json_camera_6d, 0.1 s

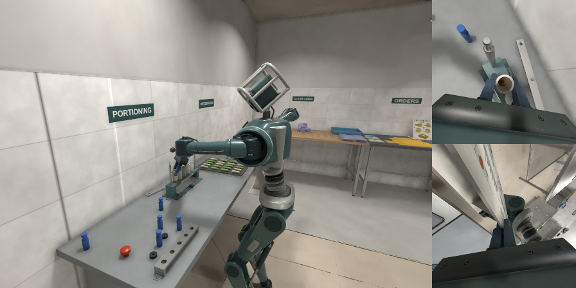R 346 71 1530, 12 84 -53, 80 -39 -45, 2. L -257 180 1270, -41 91 2, -46 -22 86, 32. Base. Camera 638, 1 -97 -25
{"right": {"position": [0.346, 0.071, 1.530], "rotation": [0.582, 0.368, 0.725, 0.804, -0.395, -0.445], "gripper": 0.002}, "left": {"position": [-0.257, 0.180, 1.270], "rotation": [-0.787, -0.349, -0.509, -0.458, -0.224, 0.860], "gripper": 0.032}, "base": [0.000, 0.000, 0.000]}

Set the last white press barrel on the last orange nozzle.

{"right": {"position": [0.346, 0.071, 1.530], "rotation": [0.584, 0.367, 0.724, 0.802, -0.397, -0.445], "gripper": 0.000}, "left": {"position": [-0.257, 0.184, 1.271], "rotation": [-0.787, -0.348, -0.510, -0.458, -0.226, 0.860], "gripper": 0.027}, "base": [0.000, 0.000, 0.000]}
